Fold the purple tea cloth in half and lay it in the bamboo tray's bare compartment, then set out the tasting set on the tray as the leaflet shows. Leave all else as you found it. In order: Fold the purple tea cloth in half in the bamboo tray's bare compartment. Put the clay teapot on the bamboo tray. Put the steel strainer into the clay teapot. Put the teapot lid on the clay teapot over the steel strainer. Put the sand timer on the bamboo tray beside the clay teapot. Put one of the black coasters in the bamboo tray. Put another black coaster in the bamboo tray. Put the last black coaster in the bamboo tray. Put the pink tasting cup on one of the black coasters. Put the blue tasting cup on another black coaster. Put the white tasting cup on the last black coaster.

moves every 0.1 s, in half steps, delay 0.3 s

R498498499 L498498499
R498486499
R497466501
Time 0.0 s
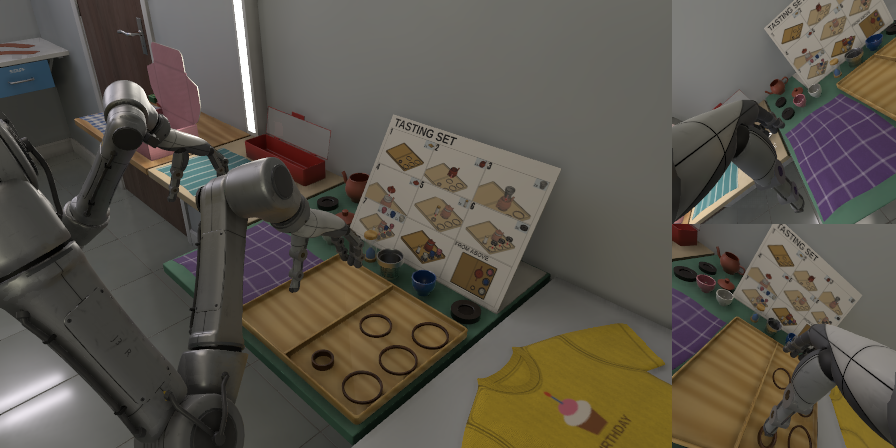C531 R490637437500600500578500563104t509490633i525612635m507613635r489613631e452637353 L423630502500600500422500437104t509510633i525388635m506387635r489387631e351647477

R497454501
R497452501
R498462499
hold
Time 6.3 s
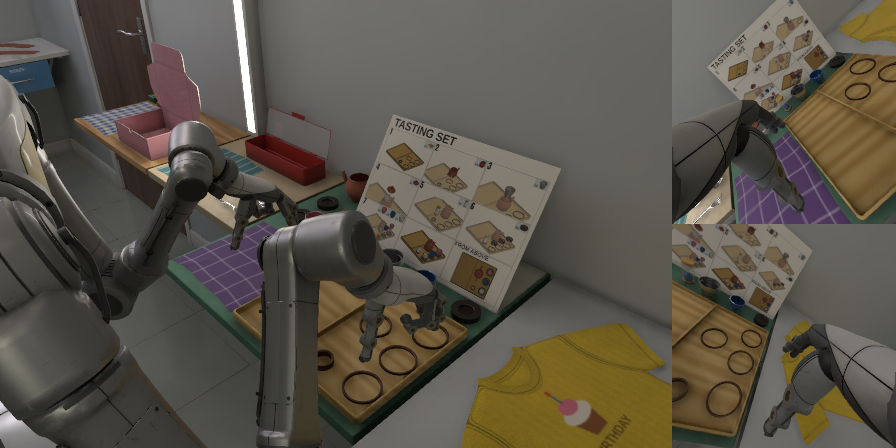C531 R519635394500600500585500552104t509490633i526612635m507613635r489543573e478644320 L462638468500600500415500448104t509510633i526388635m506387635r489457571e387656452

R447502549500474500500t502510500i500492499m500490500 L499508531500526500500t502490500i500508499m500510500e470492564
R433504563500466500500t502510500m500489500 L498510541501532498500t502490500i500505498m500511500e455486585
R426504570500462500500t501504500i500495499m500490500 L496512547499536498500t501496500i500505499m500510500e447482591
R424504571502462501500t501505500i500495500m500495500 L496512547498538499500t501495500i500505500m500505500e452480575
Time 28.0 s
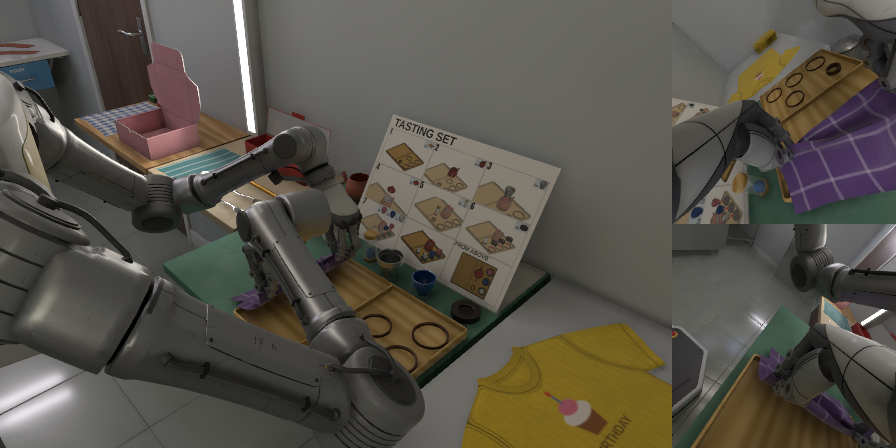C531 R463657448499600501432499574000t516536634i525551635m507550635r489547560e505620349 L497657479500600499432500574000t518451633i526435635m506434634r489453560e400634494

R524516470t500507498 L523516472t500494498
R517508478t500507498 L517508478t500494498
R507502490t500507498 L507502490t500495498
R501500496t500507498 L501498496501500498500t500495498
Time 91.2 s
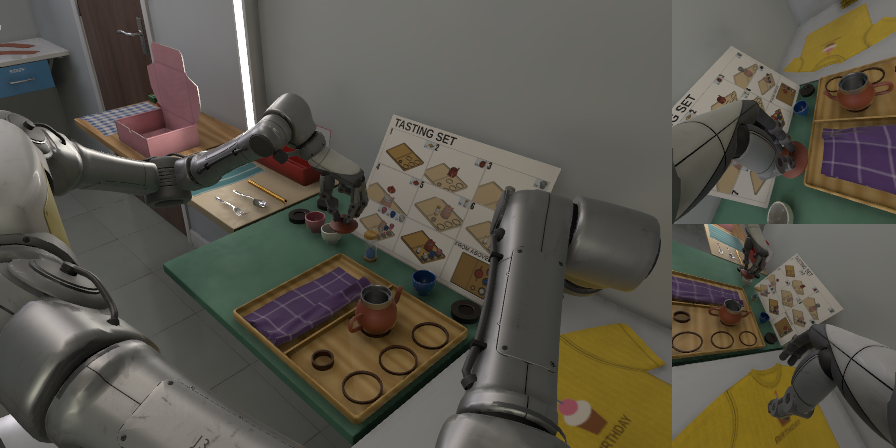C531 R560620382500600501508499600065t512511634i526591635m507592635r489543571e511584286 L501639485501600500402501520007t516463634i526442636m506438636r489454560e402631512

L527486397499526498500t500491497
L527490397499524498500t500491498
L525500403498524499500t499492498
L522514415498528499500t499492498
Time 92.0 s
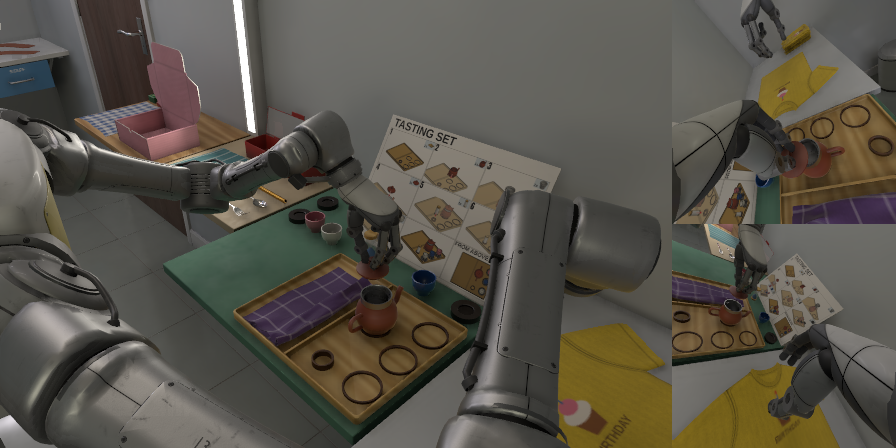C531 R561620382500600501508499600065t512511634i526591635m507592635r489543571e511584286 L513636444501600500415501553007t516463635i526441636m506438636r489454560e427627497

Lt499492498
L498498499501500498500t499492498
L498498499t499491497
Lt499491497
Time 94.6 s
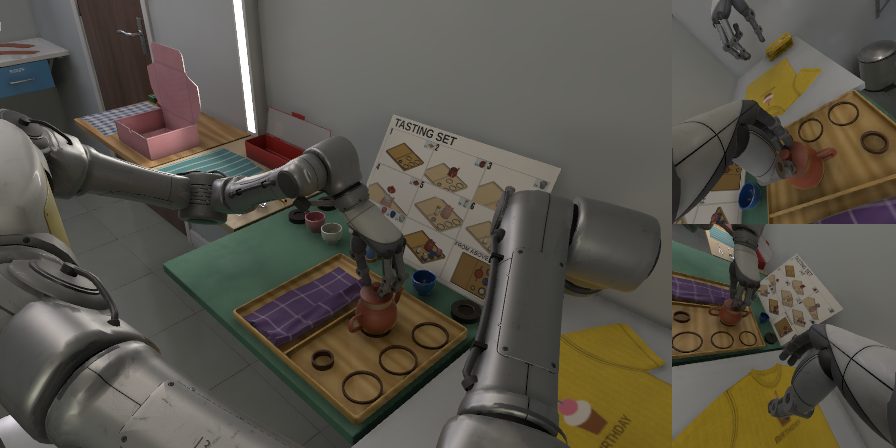C531 R560620382500600501508499600065t512511634i526591635m507592635r489543571e511584286 L514645438501600499423502564027t515472634i526429636m506427636r489456565e426631495

L498490583500524500500r500500501
L500500596500520500500
L499506600500518500500
L499508600500518500500
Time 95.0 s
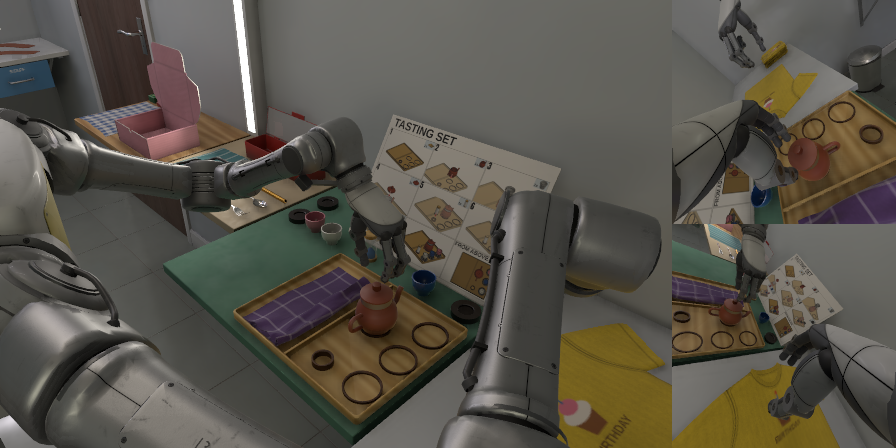C531 R561620382500600502508498600065t512511634i526591635m507592635r489543571e511584286 L514639442501600499429502570042t514479634i526421636m506420636r489457570e426625499

L499508600500520500500
L499510598500520500500
L499510598500518500500
L498514596500518500500
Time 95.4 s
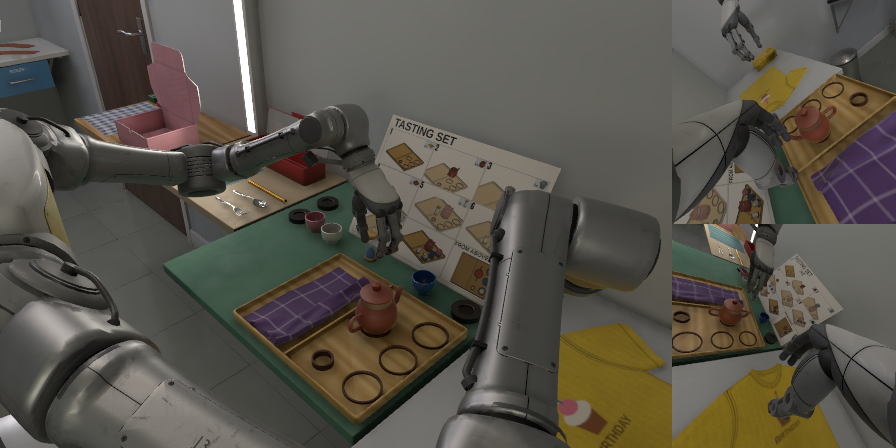C531 R560620382500600501508499600065t512511634i526591635m507592635r489543571e511584286 L515640463501600499440502580042t514479634i526420636m506420636r489457571e422620507

L498518589500522500500
L499520566502522501500
L498516539502516499500
L499510516502510499500
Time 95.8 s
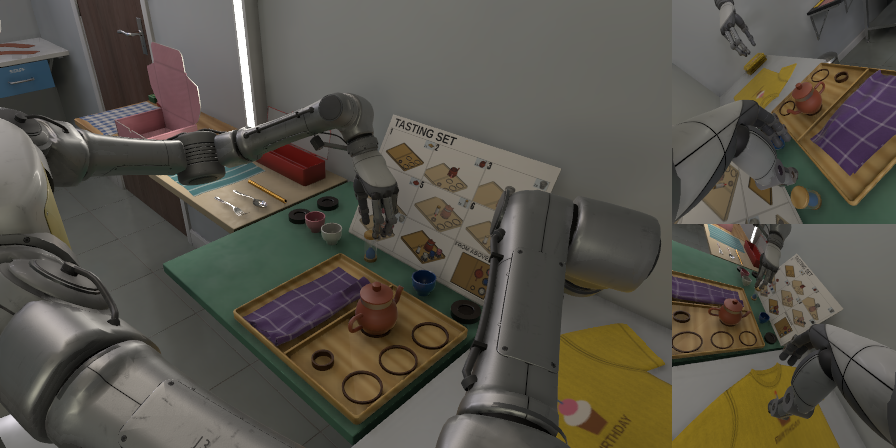C531 R560620382500600501508499600065t512511634i526591635m507592635r489543571e511584286 L515643486501600498454502589042t514479634i526420636m506420636r489457571e421615510

L496504505
hold
hold
L498498501500500500500
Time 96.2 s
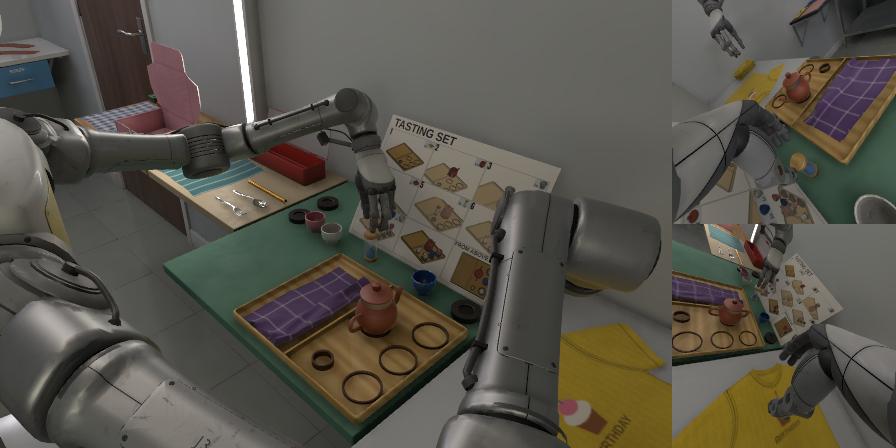C531 R561620382500600501508499600065t512511634i526591635m507592635r489543571e511584286 L515647496501600498465502594042t514479634i526420636m506420636r489457571e424611510

hold
hold
L496516499
L496534499
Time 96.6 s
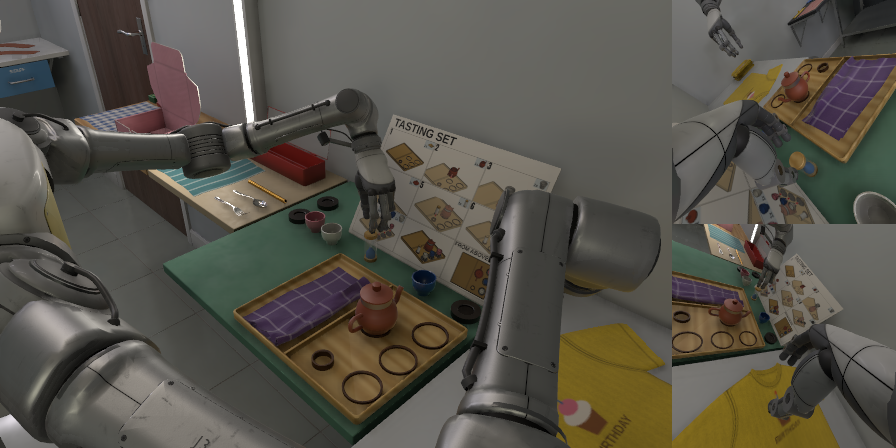C531 R560620382500600501508499600065t512511634i526591635m507592635r489543571e511584286 L515647496501600498466502594042t514479634i526420636m506420636r489457571e425611510

L496542499
L498538501
L498534499
L496530499
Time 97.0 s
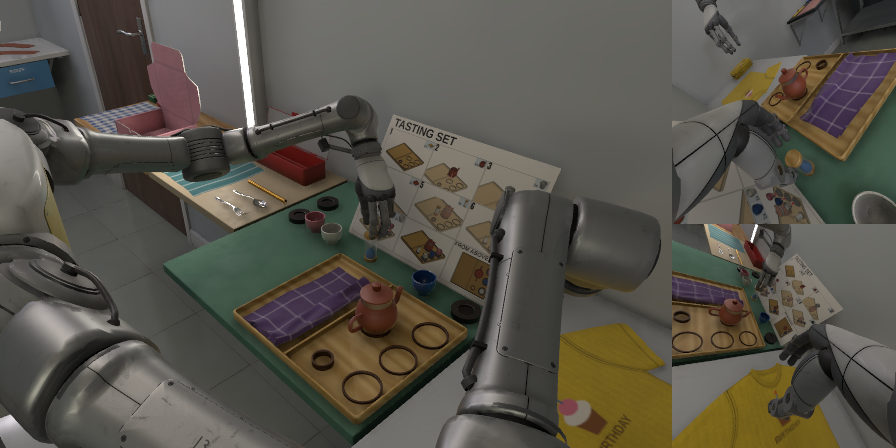C531 R560620382500600502508499600065t512511634i526591635m507592635r489543571e511584286 L515651496501600498466502594042t514479634i526420636m506420636r489457571e424613509

L496518499
hold
L498498501
hold
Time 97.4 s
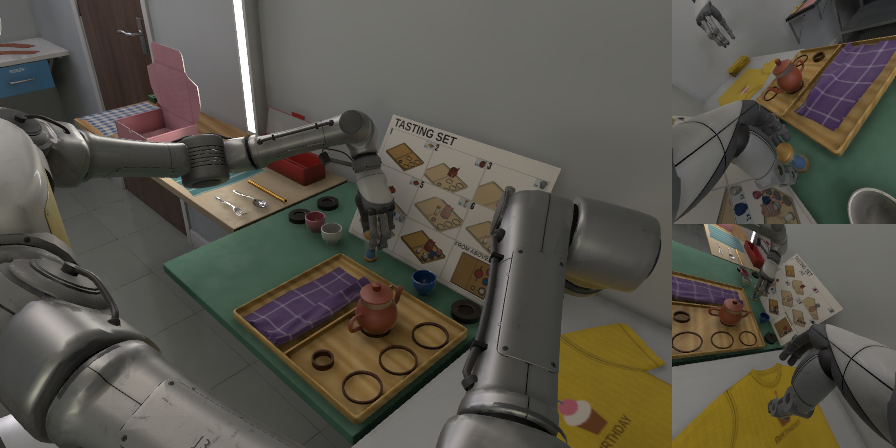C531 R561620382500600502508499600065t512511634i526591635m507592635r489543571e511584286 L515659496500600498466502594042t514479634i526420636m506420636r489457571e424616507

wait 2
Lt501495500i500505500m500504500
Lt501494500i500506500m500506500
Lt501494500i500506500m500506500
Lt501495500i500506500m500506500
Lt501495500i500506500m500506500
Lt501495500i500506500m500506500
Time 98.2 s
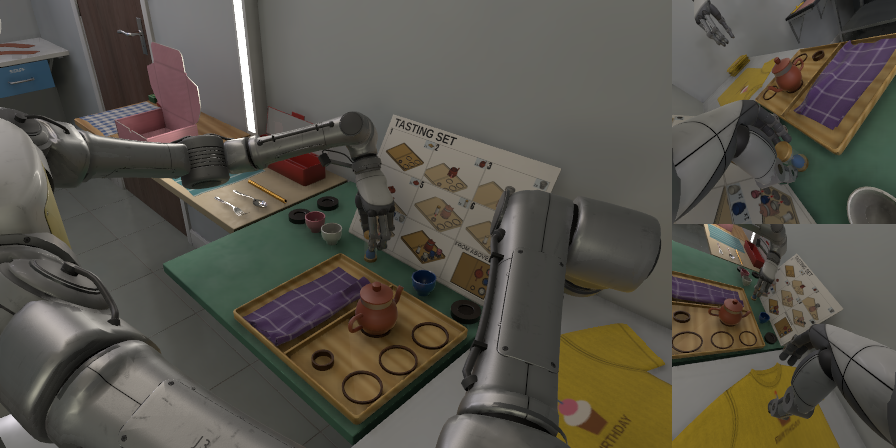C531 R560620382500600501508499600065t512511634i526591635m507592635r489543571e511584286 L515659496501600498466502594037t514476634i526423636m506422636r489457571e424616507

Lt500500499i500501500m500506500
Lt500495499i499503499m500502499
Lt501490497i499505498m500503497r500499498
Lt501489498m500502498r500500497
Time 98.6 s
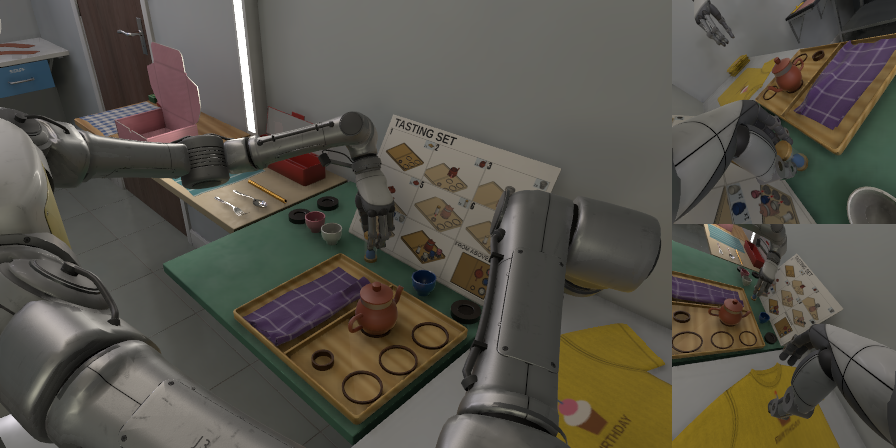C531 R560620382500600501508499600065t512511634i526591635m507592635r489543571e511584286 L515659496501600498466502594025t515471635i526430636m506430636r489457571e424616507

Lt501490498r500500497
Lt501491498r500500497
Lt501491498m500504499r500500497
Lt501491498r500500497
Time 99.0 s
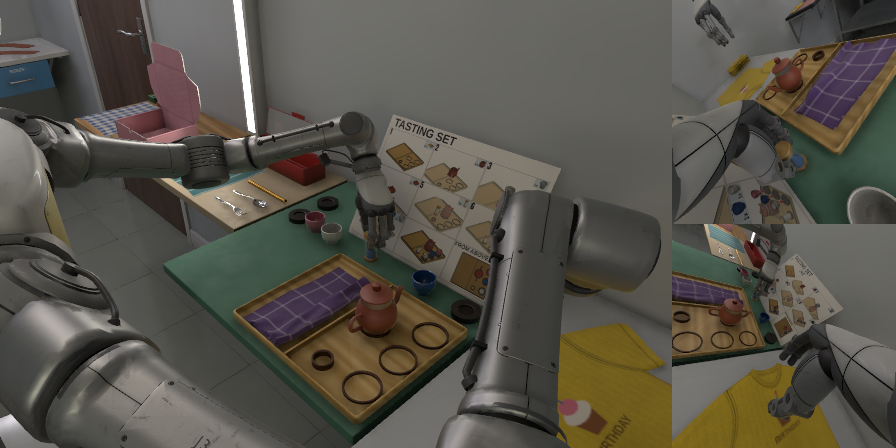C531 R561620382500600501508499600065t512511634i526591635m507592635r489543571e511584286 L515659496501600498466502594023t515470634i526431636m506431635r489456569e424616507

Lt501491498r500499497
L496488499t501490498r500499497
L495472494500502500500t501490497m500504498r500499497
L491456481500508500500t501490497i499506498
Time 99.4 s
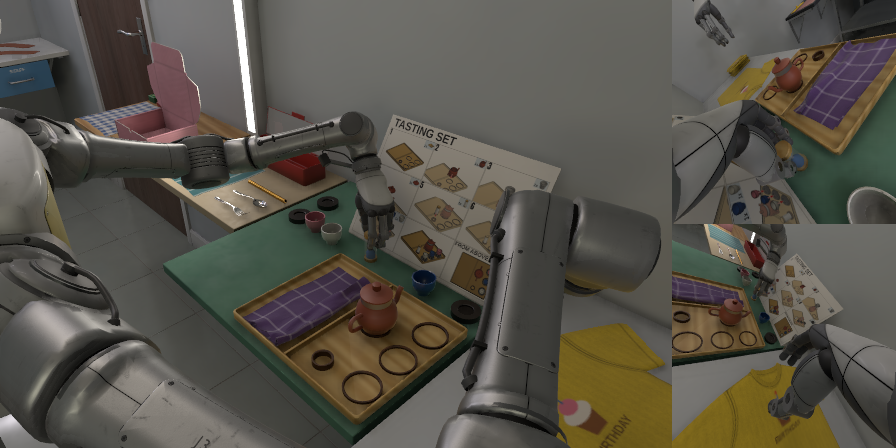C531 R560620382500600501508499600065t512511634i526591635m507592635r489543571e511584286 L515659496501600498466502594023t515470634i526431636m507431635r489456566e424616507

L485446460500518500500t501490497r500499498
L478450437500522500500t501489498
L471464416500522500500t501488497m500505498r500498499
L468480405500520500500t501488497
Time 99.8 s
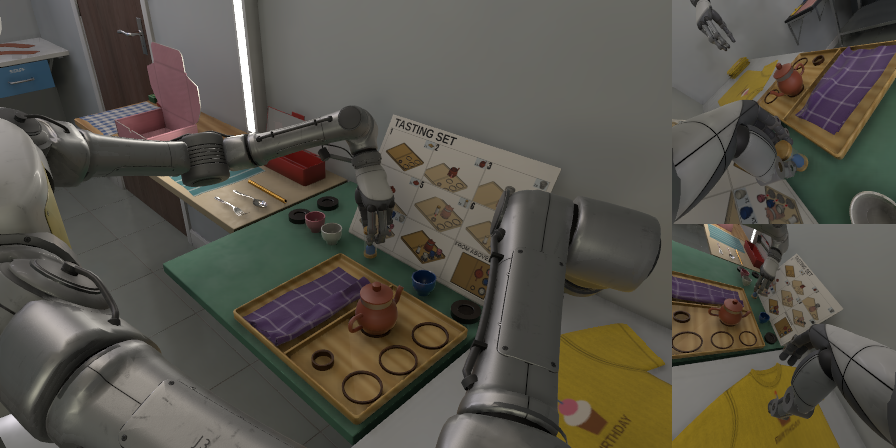C531 R561620382500600501508499600065t512511634i526591635m507592635r489543571e511584286 L515654494500600498468502595023t515470634i526431635m507431635r489455562e424615508

L467488402498518501500t501488497
L467492402498516501500t501488497
L467492402498518501500t501488497
L468492400498520499500t501488497
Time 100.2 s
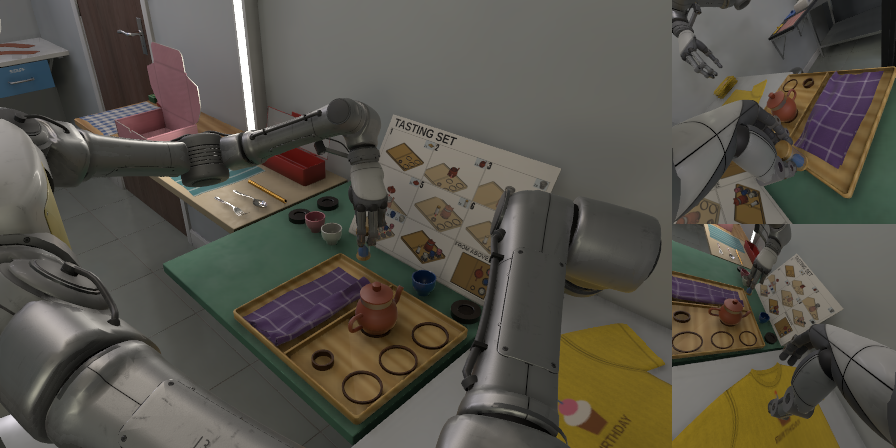C531 R560620382500600501508499600065t512511634i526591635m507592635r489543571e511584286 L510647478501600499483501599023t515470634i526431635m507431635r489453560e424616508

L468494400500520500500t501488497
L467494402499520502500t501488497
L467492402498520501500t501488497
L467494402498518501500t501488497
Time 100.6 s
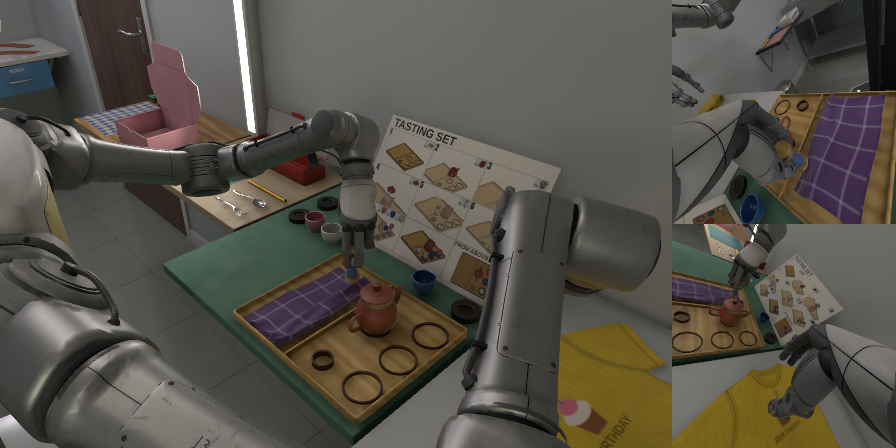C531 R560620382500600501508499600065t512511634i526591635m507592635r489543571e511584286 L503645457501600499496501600023t515470634i526431635m507431635r489453560e425620504

L467500402498518499500t501488497
L468510407500520500500t501488497
L470520413500522500500t501488497
L477528432498520499500t501488497
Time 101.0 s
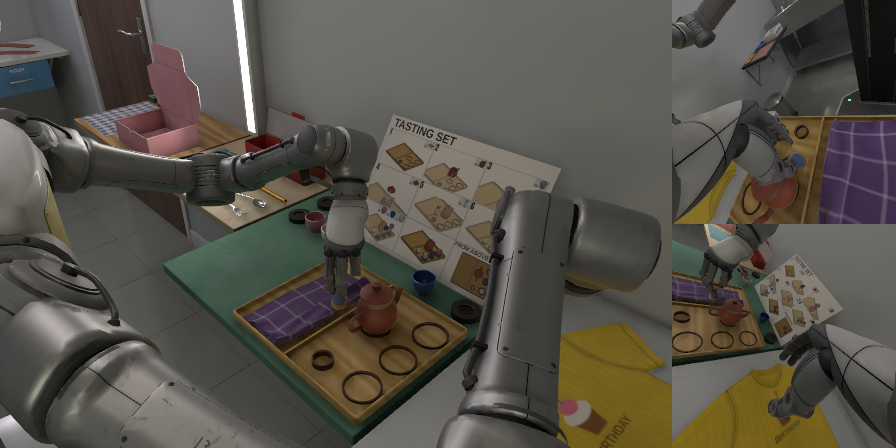C531 R561620382500600501508499600065t512511634i526591635m507592635r489543571e511584286 L497644436500600499510501599023t515470634i526431635m507431635r489453560e430623498

L484530457498516499500t501488497
L489524480498510501500t501488497
Lt501488497
L496502499t501488497
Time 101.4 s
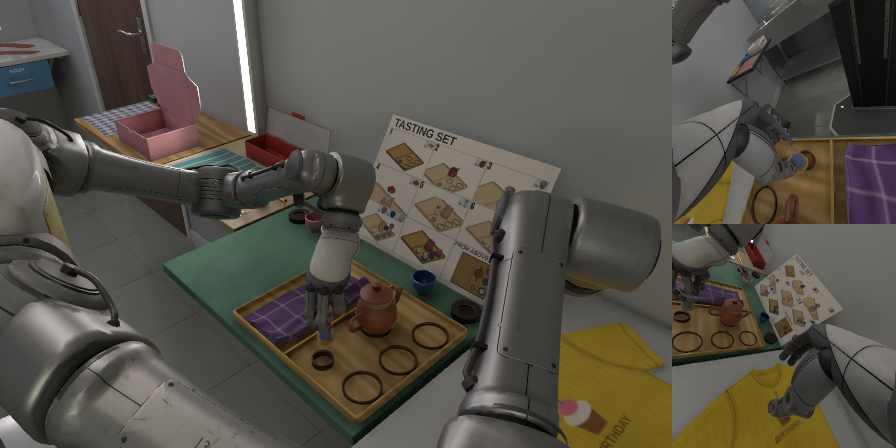C531 R561620382500600502508499600065t512511634i526591635m507592635r489543571e511584286 L491648418500600499525501597023t515470634i526431635m507431635r489453560e434627489

Lt501488497
Lt501488497
L499500502501500498500t501488497
L499508504t501488497
L498514506t501488497
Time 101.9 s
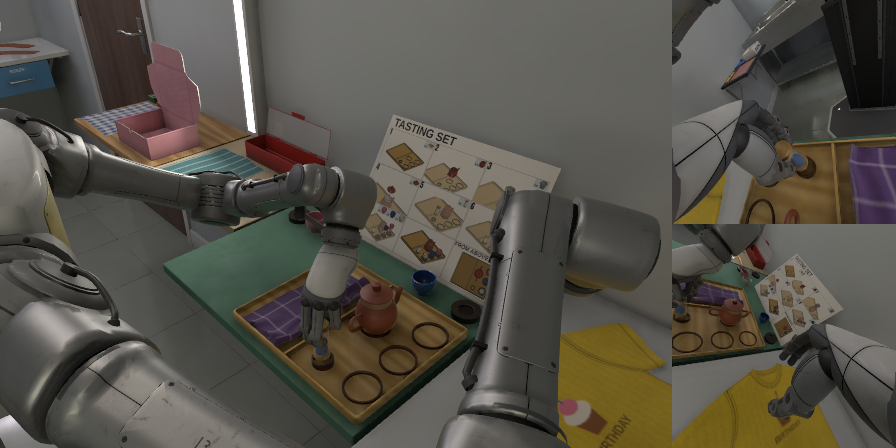C531 R560620382500600501508499600065t512511634i526591635m507592635r489543571e511584286 L490652415499600498530502595023t515470634i526431635m507431635r489453560e435628487

L497516503t501488497
L498516501t501488497
L498516499t501488497
L498512499t501488497
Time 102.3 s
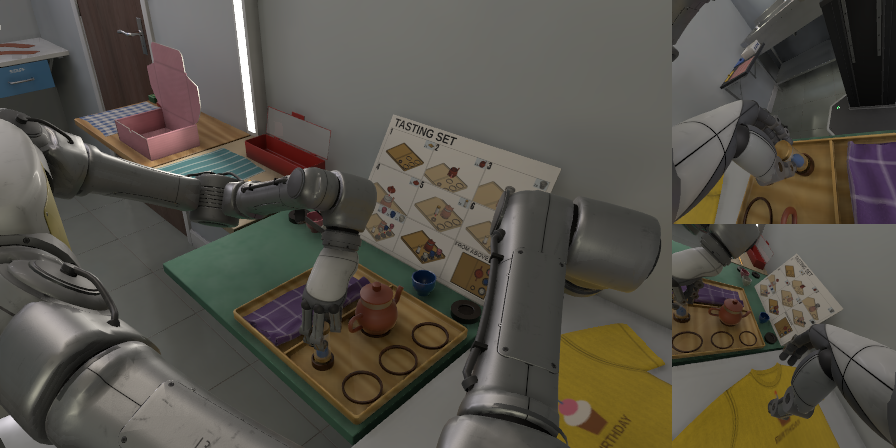C531 R560620382500600501508499600065t512511634i526591635m507592635r489543571e511584286 L490654416499600498530502595023t515470634i526431635m507431635r489453560e434629487

Lt501488497
L496500501t501488497
Lt501488497
Lt501488497
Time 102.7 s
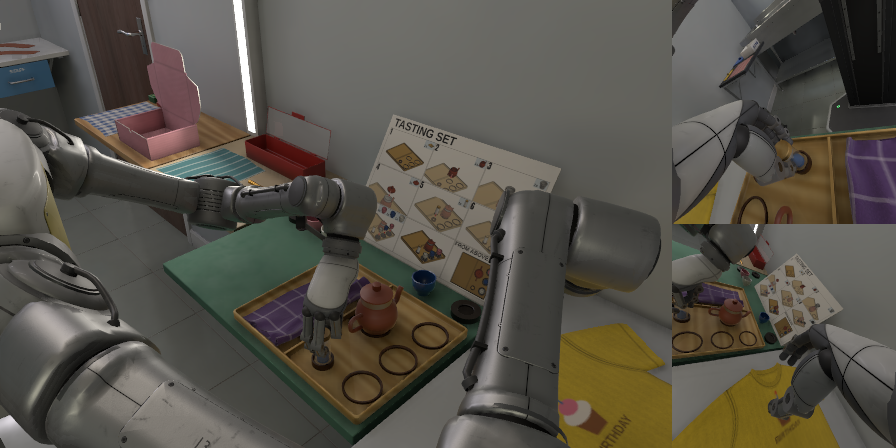C531 R560620382500600501508499600065t512511634i526591635m507592635r489543571e511584286 L490657416500600498530502595023t515470634i526431635m507431635r489453560e433631487

R496492505500498500500t500499500 Lt500494498i499503499m500502499
R497482516500494500500 L498496501t500500501i500500501m500501500
R497490539500488500500 Lt500501500i500499500m500499500
R495514570501484498500
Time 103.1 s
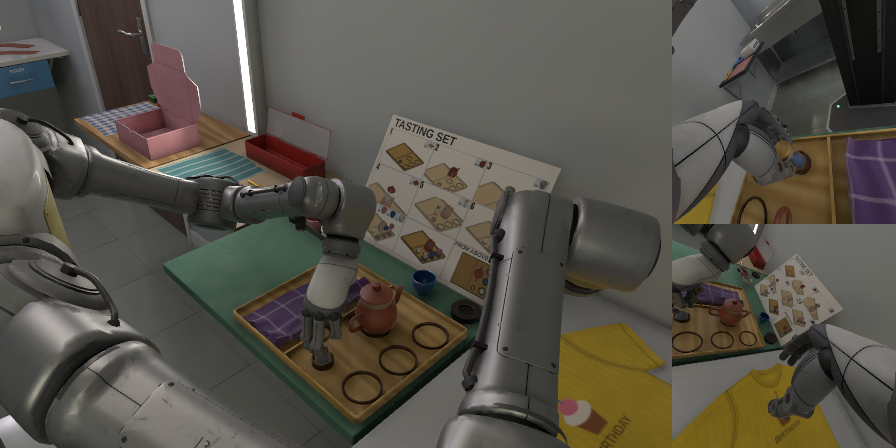C531 R560620382500600501508499600065t512511634i526591635m507592635r489543571e511584286 L490657416500600498530502596023t515470634i526431635m507431635r489453560e433631487

R495538591501484498500 Lt500500499i500499499m500499499
R495548597500486500500 Lt500501500i500499500m500499500
R495552597500486500500 L498498499t499505500i500495500m500495500
R494554596501486498500 Li500494500m500494500r500502505
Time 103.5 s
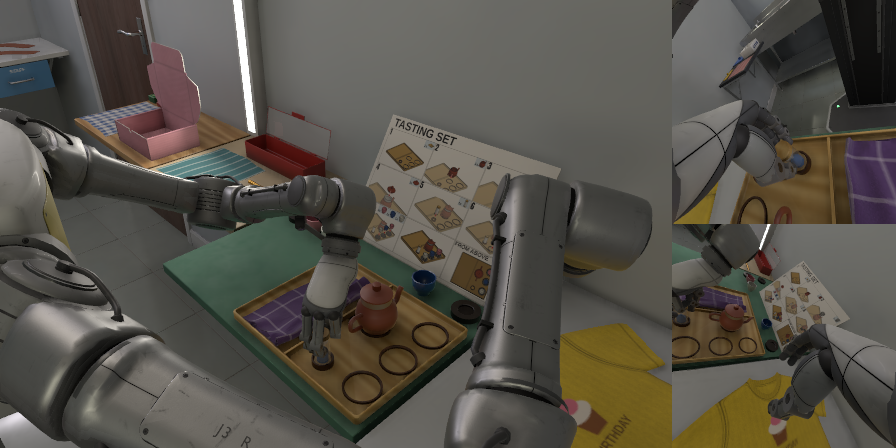C531 R560620390500600502500498600065t512510634i526591635m507592635r489543571e515587294 L490657416500600498530502596026t515472634i526430635m507430635r489453560e433631487

R494554596501484498500 L496488499t500503500m500495500
R495554597501482498500 L496470501r500501506
R495554597501484498500e509526599 L494454505500496500500i499499500r500501506
R495554597503488497500e506522598 L493448510500486500500
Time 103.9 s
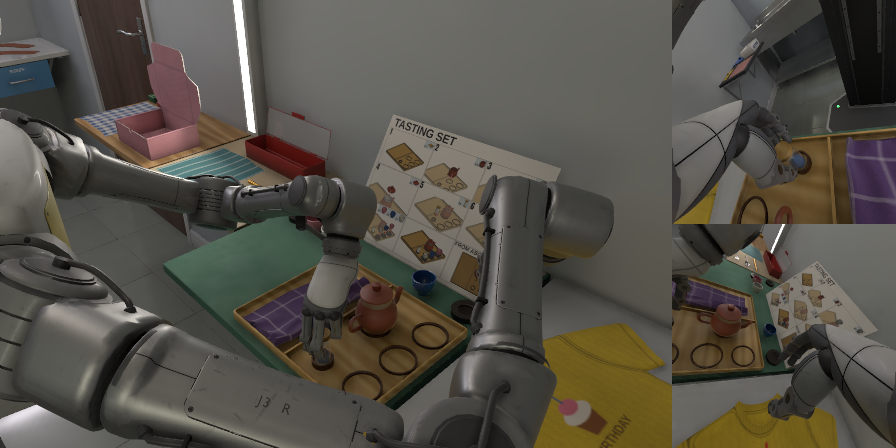C531 R560633413499600501488499599065t512510634i526591635m507592635r489543571e521596312 L490657416500600498530502596036t514476634i526424635m507424635r489454563e433631487

R495554593503488497500 L482450526501476498500r500501503
R496556589501486498500 L468462551500468500500r500501502
R496550574501486498500 L454472574500468500500
R495540551501486498500 L446474586500470500500
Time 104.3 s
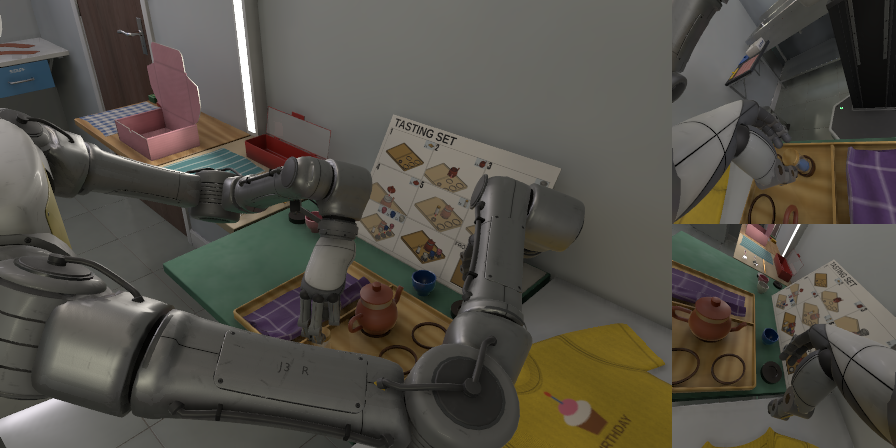C531 R560645434499600502477498597065t512510634i526591635m507592635r489543571e523602332 L489648417500600499523501597037t514476634i525423635m507423635r489456570e434628489

R496524526501490498500 L443474589500470500500
R497510510 L443476589499468502500e411504559
L443478589499466502500
R499498498 L443478589499464502500
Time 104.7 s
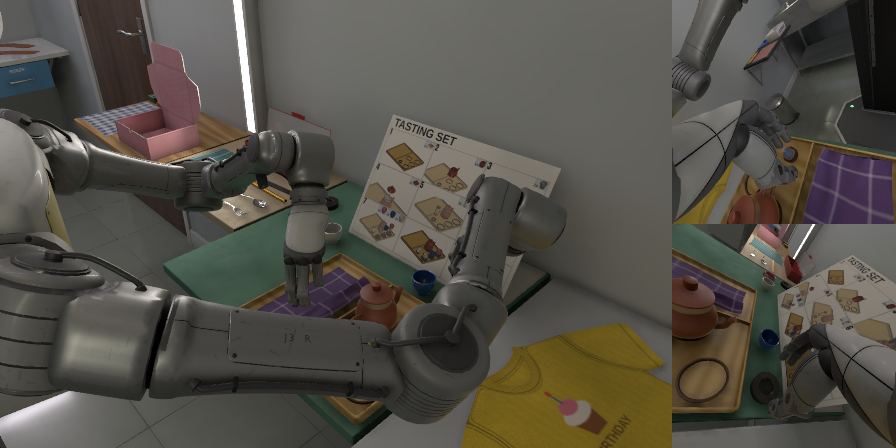C531 R559655448499600501466498594065t512510634i526591635m507592635r489543571e522605351 L480642433501600499500501600037t514476634i525423635m507423635r489457571e421628502

L445478592500462500500
L445478592500462500500
L445478590499462502500e399486536
L445478590501462502500e399484528
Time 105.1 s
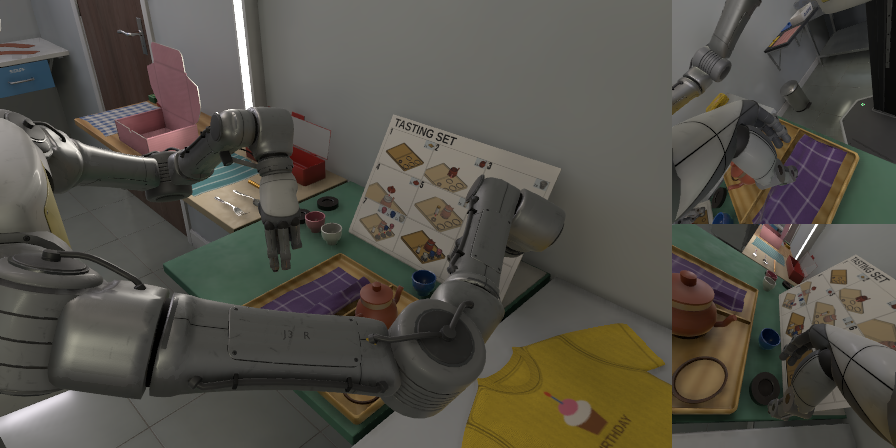C531 R559656448499600502466498594065t512510634i526591635m507592635r489543571e521606353 L468637452501600498474502597037t514476634i525423635m507423635r489457571e401628514

L445478590502462501500e397478523
L446476588500462500500e399474517
L444478587499462502500e400474511
L445478590501462502500e404470506
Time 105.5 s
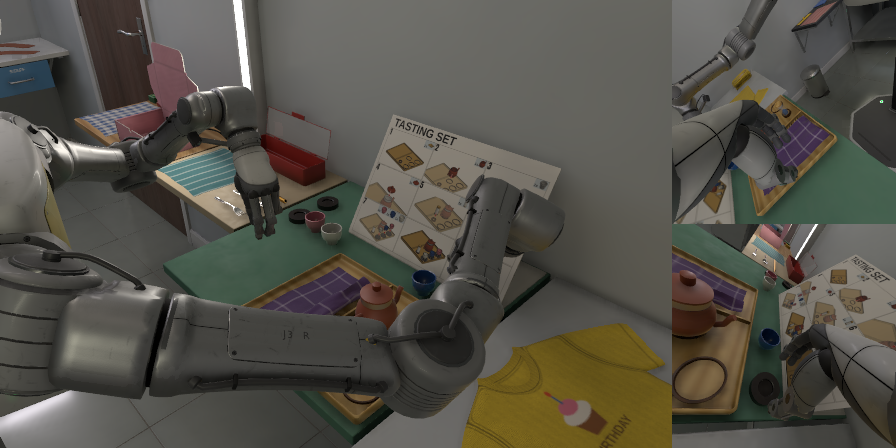C531 R559656448499600502466498594065t512510634i526591635m507592635r489543571e521606353 L457632472502600499448502585037t514476634i525423635m507423635r489457571e377625523

L445478590502462501500e406470499
L446476588500462500500e410474493
L444476587499462502500e419476490
L445478590501462502500e429478487
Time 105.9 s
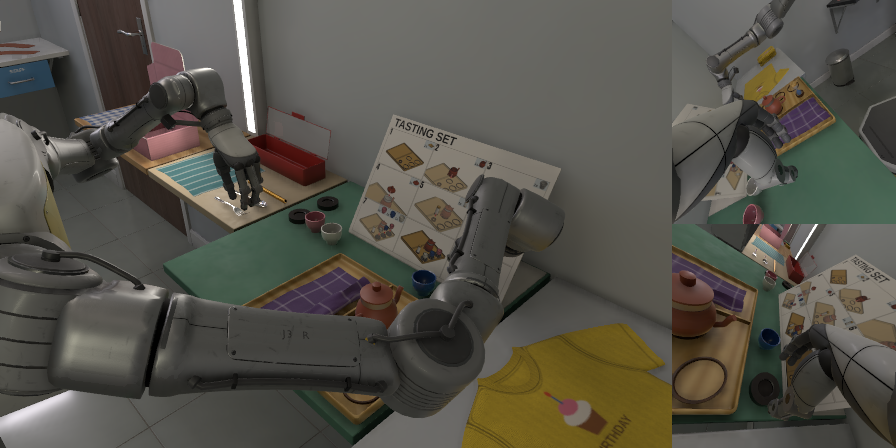C531 R559656448499600502466498594065t512510634i526591635m507592635r489543571e521606353 L445628491502600499426502567037t514476634i525423635m507423635r489457571e354619525

L445478590502464501500e436480485
L445478590502466501500e446486484
L445478590501466502500
L445480590501468502500
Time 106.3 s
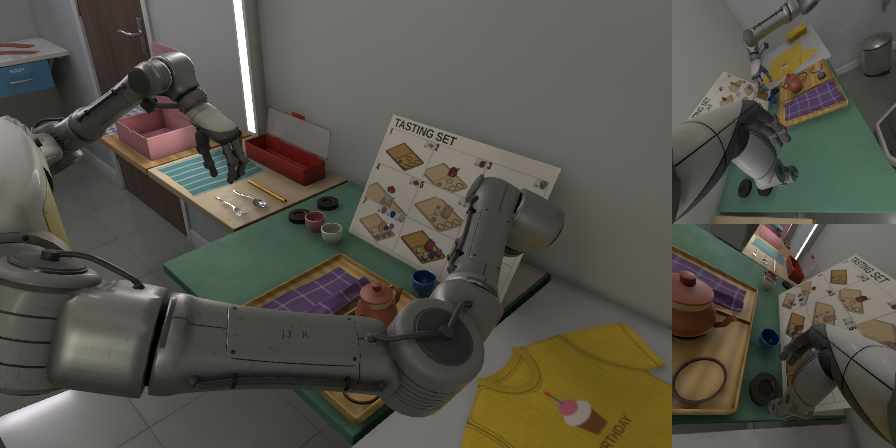C531 R559656448499600502466498594065t512510634i526591635m507592635r489543571e521606353 L435623508502600499412503547037t514476634i525423635m507423635r489457571e336614523

L450488581502470501500
L458496569502468501500
L470504549502470501500
L484508526500476500500
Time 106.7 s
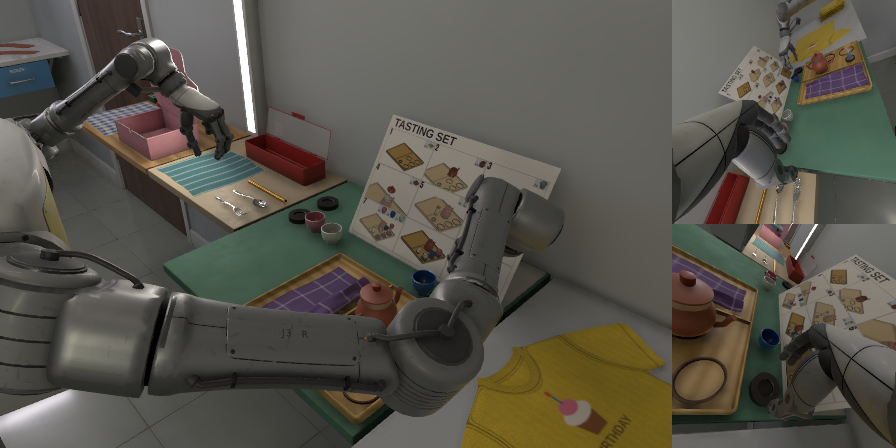C531 R559656448499600502466498594065t512510634i526591635m507592635r489543571e521606353 L422619530503600499402503521037t514476634i525423635m507423635r489457571e324611519

L493508508500486500500
L498504499501494502500
hold
L499498498
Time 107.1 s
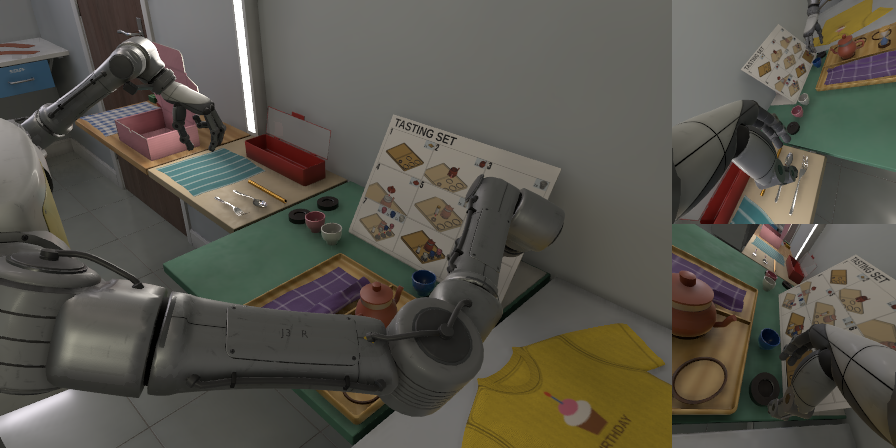C531 R559656448499600502466498594065t512510634i526591635m507592635r489543571e521606353 L417619539503600500400503504037t514476634i525423635m507423635r489457571e319612516

hold
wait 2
R499498496 L502498494
hold
hold
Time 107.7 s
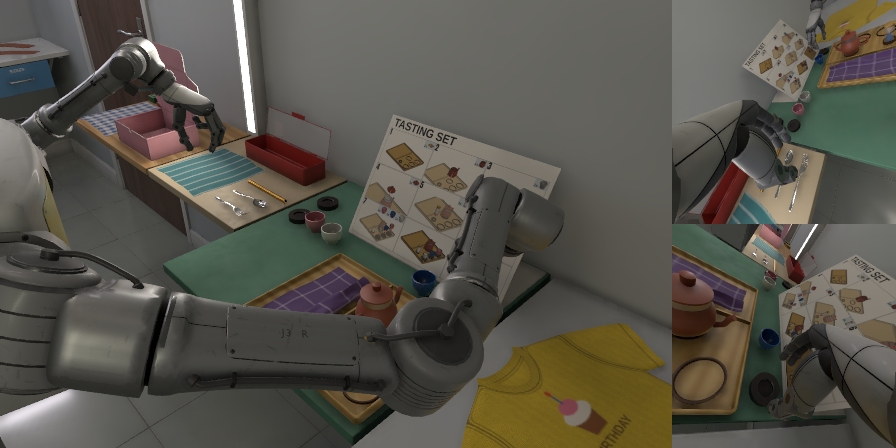C531 R559656448499600501466498594065t512510634i526591635m507592635r489543571e521606353 L416620540502600500400502501037t514476634i525423635m507423635r489457571e318612515

hold
R499516496 L499498498
R499534496
R499542496
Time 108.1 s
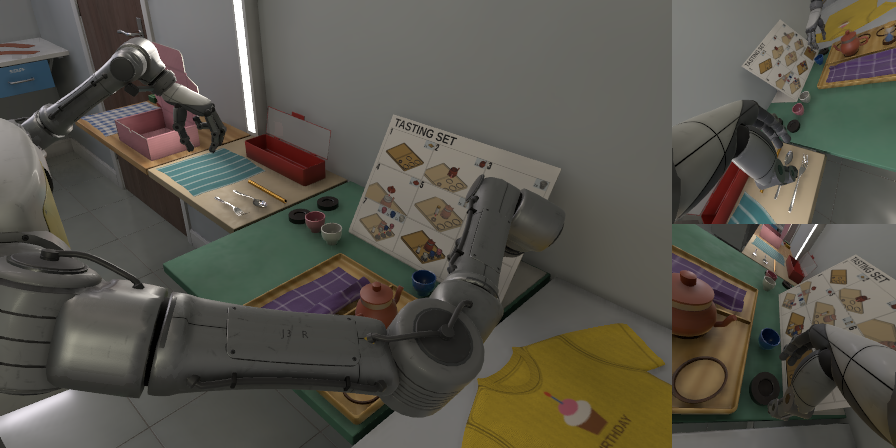C531 R559656448499600502466498594065t512510634i526591635m507592635r489543571e521606353 L417620539502600500400502501037t514476634i525423635m507423635r489457571e319612516

R499538498502500499500
R499536498
R499532498
R499518498
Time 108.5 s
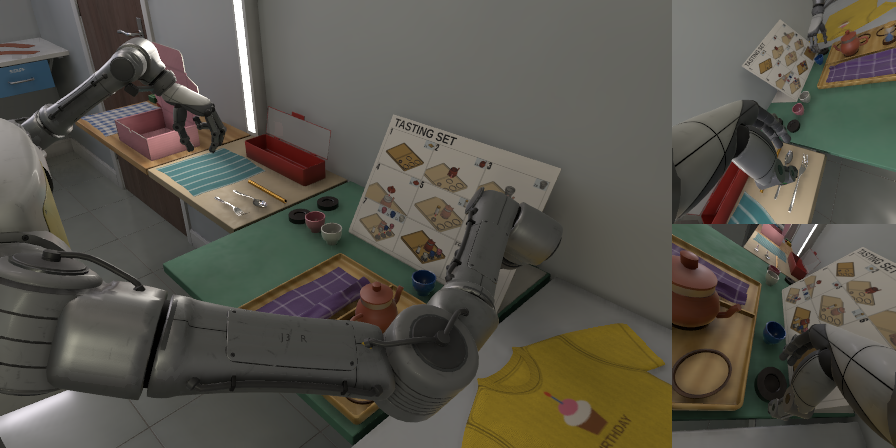C531 R559663448499600502466498594065t512510634i526591635m507592635r489543571e520608354 L417620539502600500400502501037t514476634i525423635m507423635r489457571e319612515

hold
hold
hold
Rt501503500i500496500m500497500
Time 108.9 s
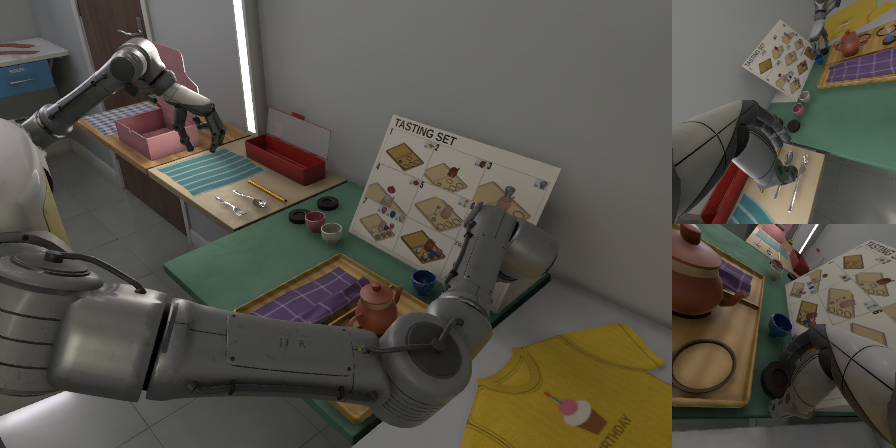C531 R559669448500600502466498594065t512510634i526591635m507592635r489543571e519612355 L417620539502600500400502501037t514476634i525423635m507423635r489457571e319612515

Rt501505500i500495500m500495500
Ri500495500m500495500
Rt501504500i500495500m500495500
Rt501504500i500495500m500495500
Ri500499500m500495500
Rt500501500m501500500
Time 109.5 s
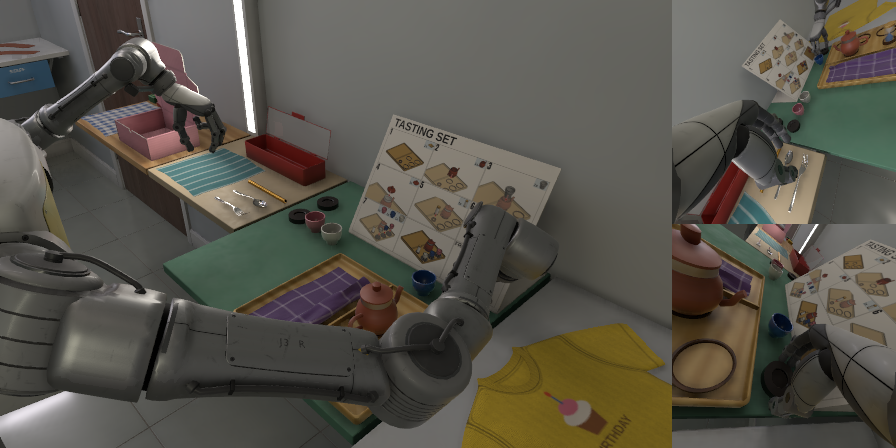C531 R559669448500600502466498594057t513514634i526587635m507587635r489543571e519612355 L417620539502600500400502501037t514476634i525423635m507423635r489457571e319612515

Rt500505500i500498500m500499500r500500499
Rt501509499i500495499m500497499r500500497
Rt500509499r500500497
Rt501509499i499494499m500495499r500500497
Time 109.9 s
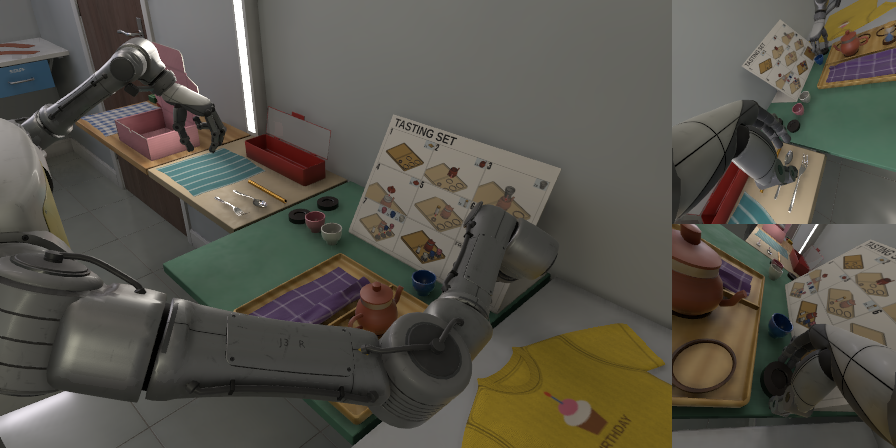C531 R559669448500600502466498594054t513515634i526585635m507584635r489543571e519612355 L417620539502600500400502501037t514476634i525423635m507423635r489457571e319612515

Rt500509499r500500497
Rt500509499i499495500r500500497
Rt501509499r500500497
hold
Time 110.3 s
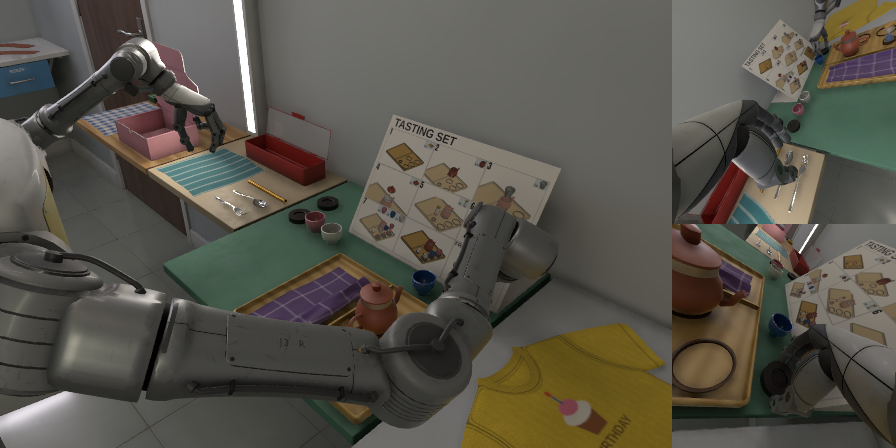C531 R559669448500600502466498594052t513516634i526584635m507584635r489543568e519612355 L417620539502600500400502501037t514476634i525423635m507423635r489457571e319612515

R499488498t500509499r500501497
R499474498500502500500
R497458497500510500500
R494452494500520500500t500509499r500501498
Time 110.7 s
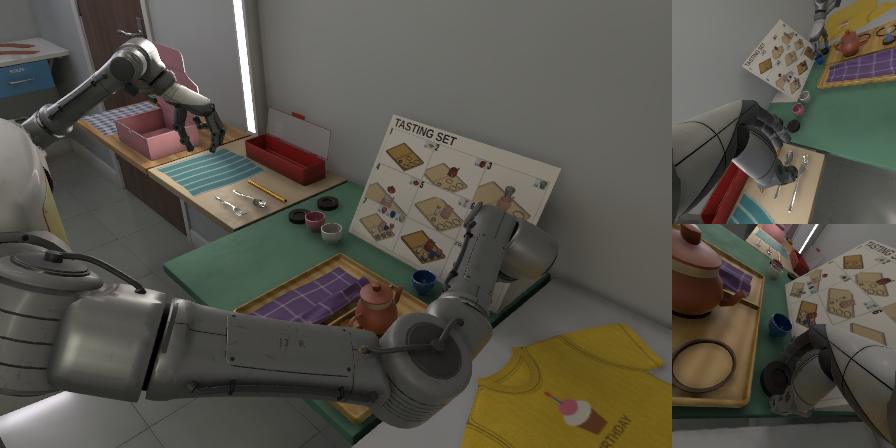C531 R559669448500600502466498594052t513516634i526584635m507584635r489543564e519612355 L417620539502600500400502501037t514476634i525423635m507423635r489457571e319612515

R481458482500528500500
R459472462500532500500e506504418
R441488446499534502500t500509499r500502499
R429500439501530502500
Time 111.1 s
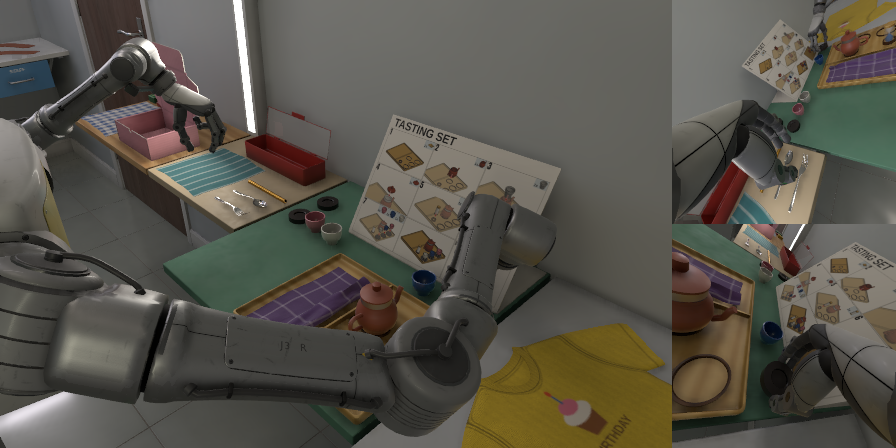C531 R559660447500600502476498597052t513516634i526584635m507584635r489545561e520610350 L417620539502600500400502501037t514476634i525423635m507423635r489457571e319612515

R432510442501528502500
R444518451499528502500
R464520468499526502500
R481518486499520502500
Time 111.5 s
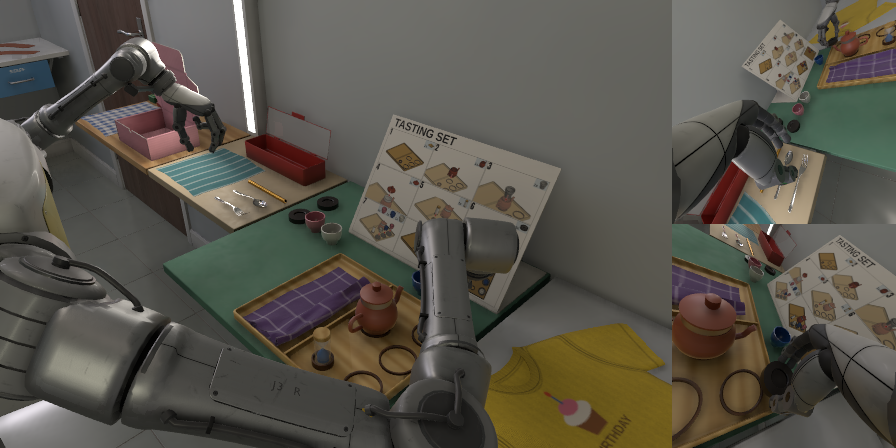C531 R546658436501600502499498600052t513516634i526584635m507584635r489547560e520612330 L417620539502600500400502501037t514476634i525423635m507423635r489457571e319612516

R494512494500512500500
R499504498500504500500
R499500498
hold
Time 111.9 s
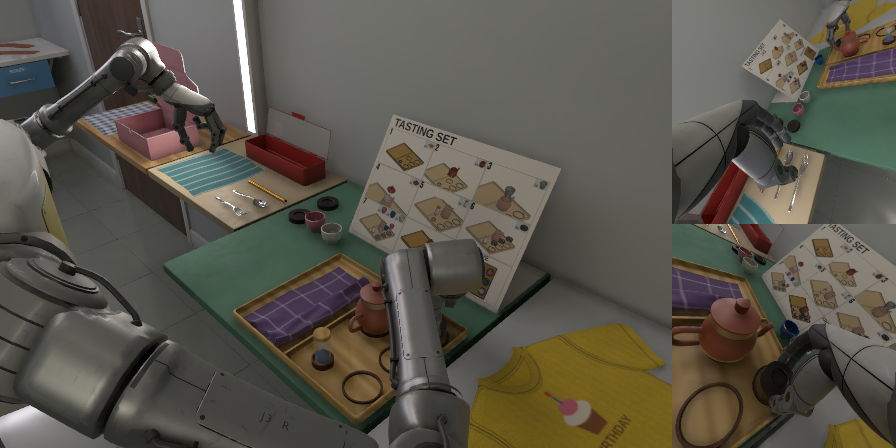C531 R540662431500600502515498599052t513516634i526584635m507584635r489547560e516618320 L417620539502600500400502501037t514476634i525423635m507423635r489457571e319612516

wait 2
R499506498
R499514496
R499518496500502500500
R499518498
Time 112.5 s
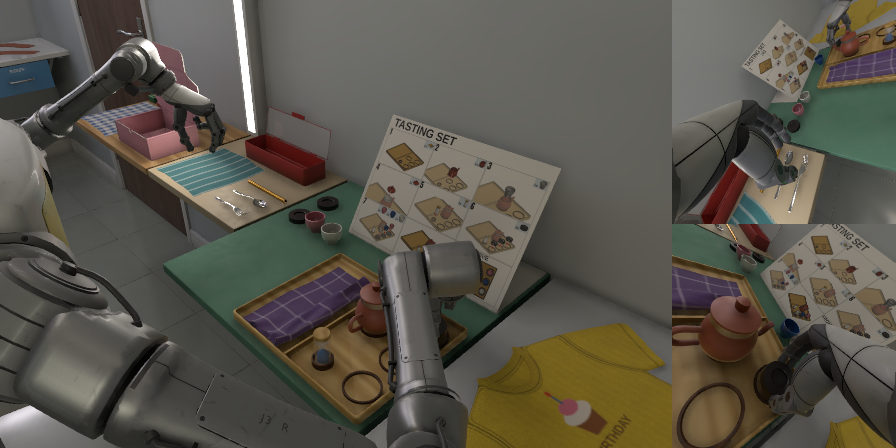C531 R539663431500600502517498599052t513516634i526584635m507584635r489547560e515619320 L417620539502600500400502501037t514476634i525423635m507423635r489457571e319612516

hold
hold
R499502498
hold
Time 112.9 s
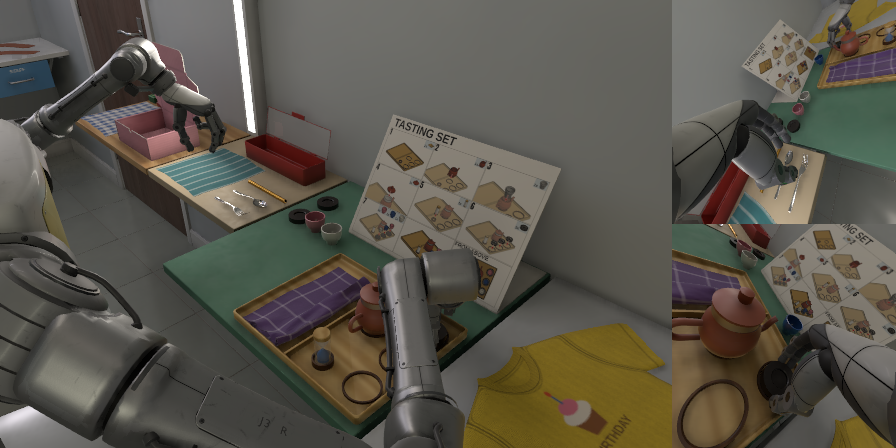C531 R539666431500600501517499598052t513516634i526584635m507584635r489547560e514621320 L417620539502600500400502501037t514476634i525423635m507423635r489457571e319612516

Rt500507500i500496500m500497500 L501496498t500502500i500498500m500497500
Rt500502500i500499500m500499500 L507486498500496500500t499505500i500494500m500494500
R499500498t500499500i500501500m500501500 L518482497500492500500t499508500i500491500m500491500
L542500498500488500500t498510500i500490500m500490500
Ri500501500m500501500 L566526501501486498500t499509500i500492500m500491500e544508520
Rt500499500i500501500m500501500 L579544503501486498500e557522519
